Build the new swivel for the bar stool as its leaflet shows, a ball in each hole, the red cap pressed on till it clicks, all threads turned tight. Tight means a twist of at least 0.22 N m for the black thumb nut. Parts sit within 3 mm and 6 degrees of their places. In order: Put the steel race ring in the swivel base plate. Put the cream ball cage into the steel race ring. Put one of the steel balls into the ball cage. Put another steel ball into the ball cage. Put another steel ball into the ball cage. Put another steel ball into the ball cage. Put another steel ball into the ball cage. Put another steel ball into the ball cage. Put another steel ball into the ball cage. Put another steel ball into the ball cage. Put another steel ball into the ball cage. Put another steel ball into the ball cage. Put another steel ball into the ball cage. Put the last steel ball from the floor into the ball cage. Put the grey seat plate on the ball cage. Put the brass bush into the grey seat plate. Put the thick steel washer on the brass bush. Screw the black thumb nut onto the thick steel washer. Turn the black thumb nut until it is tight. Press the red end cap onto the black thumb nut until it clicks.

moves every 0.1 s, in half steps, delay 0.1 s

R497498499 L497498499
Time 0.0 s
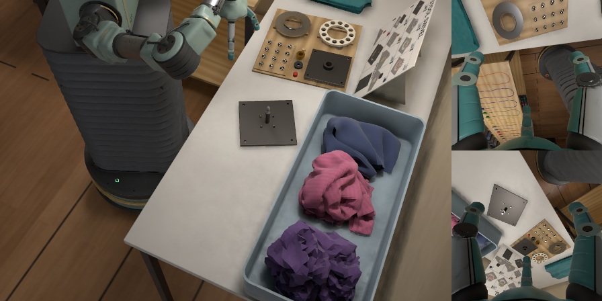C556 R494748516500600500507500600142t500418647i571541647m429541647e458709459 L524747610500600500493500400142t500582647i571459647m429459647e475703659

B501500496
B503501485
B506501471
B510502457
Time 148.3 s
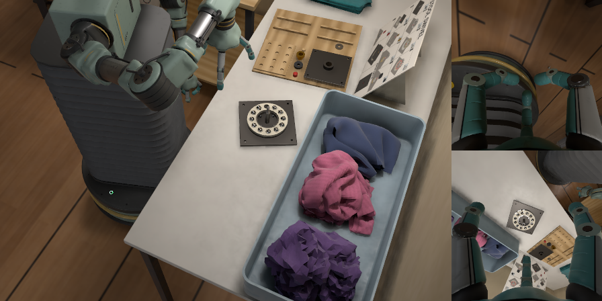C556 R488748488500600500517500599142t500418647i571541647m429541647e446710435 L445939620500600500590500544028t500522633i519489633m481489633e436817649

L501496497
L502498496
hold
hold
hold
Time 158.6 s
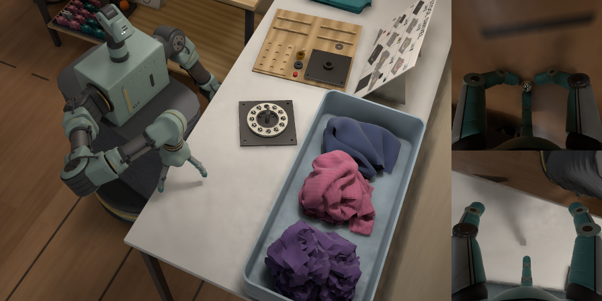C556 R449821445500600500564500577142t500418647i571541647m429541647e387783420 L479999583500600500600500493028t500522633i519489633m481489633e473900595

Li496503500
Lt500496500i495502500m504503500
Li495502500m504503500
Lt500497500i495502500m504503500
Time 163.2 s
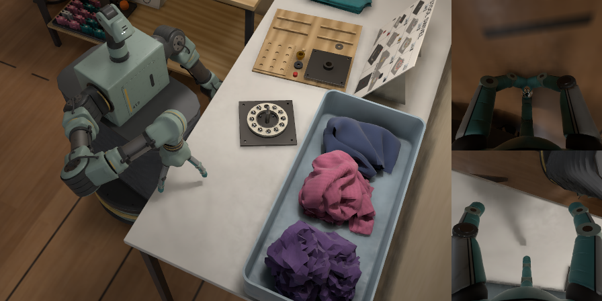C556 R449821445500600500564500577142t500418647i571541647m429541647e387783420 L479999583500600500600500494000t500508633i506497633m493496633e474899597

Lt500511501i511493500m490494500
Lt500507500i508495501
hold
hold
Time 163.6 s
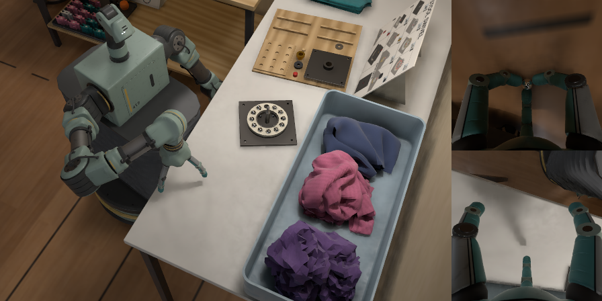C556 R449821445500600500564500577142t500418647i571541647m429541647e387783420 L479999583500600500600500493022t500520633i516490633m484491633e474899597

hold
hold
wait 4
Lt500494500i495503500m505503500
hold
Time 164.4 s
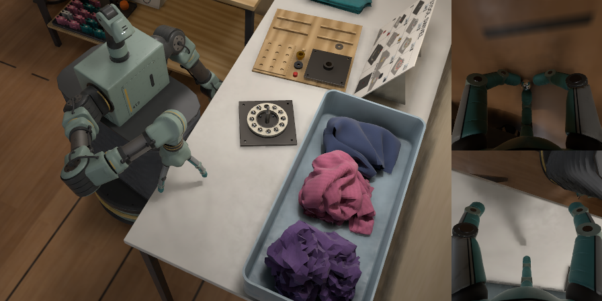C556 R449821445500600500564500577142t500418647i571541647m429541647e387783420 L479999583500600500600500493022t500519633i517490633m483490633e474899597

hold
Lt500496500
Lt500499499i497502498m503502498
Lt500497497i494503496m506503496
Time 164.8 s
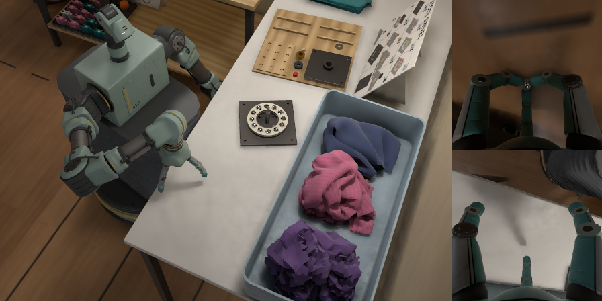C556 R449821445500600500564500577142t500418647i571541647m429541647e387783420 L479999583500600500600500493015t500514633i514492634m486492634e474899597

Lt500497496i492504494m508504494
Lt500496497i493504495m507504495
hold
L500494500
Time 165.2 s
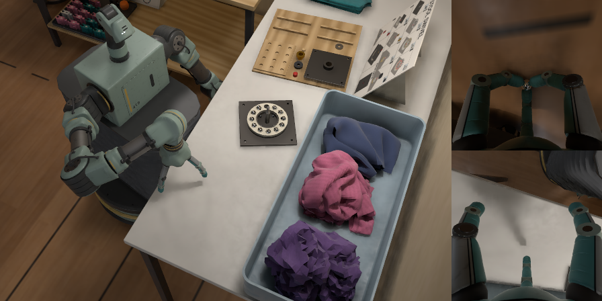C556 R449821445500600500564500577142t500418647i571541647m429541647e387783420 L479999583500600500600500494013t500514632i513493632m487493632e474899597

L498488501
L498480501
L498470501
L502458499
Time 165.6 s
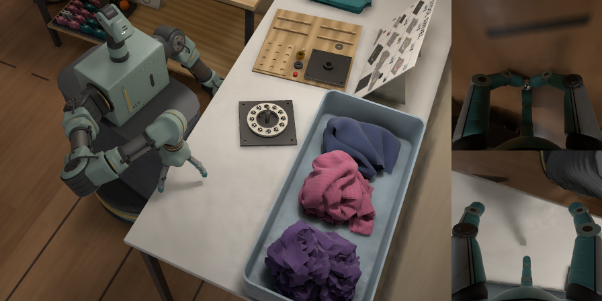C556 R449821445500600500564500577142t500418647i571541647m429541647e387783420 L479999583500600500600500493013t500514632i513493632m487493632e477897601

L502450499
L502446499
L502452499
L500460500
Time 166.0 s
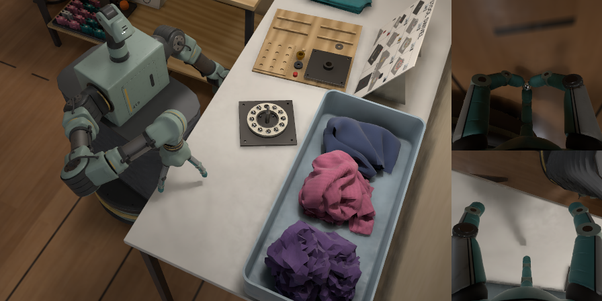C556 R449821445500600500564500577142t500418647i571541647m429541647e387783420 L479999583500600500600500493013t500514632i513493632m487493632e483892609

L500474500
hold
hold
hold
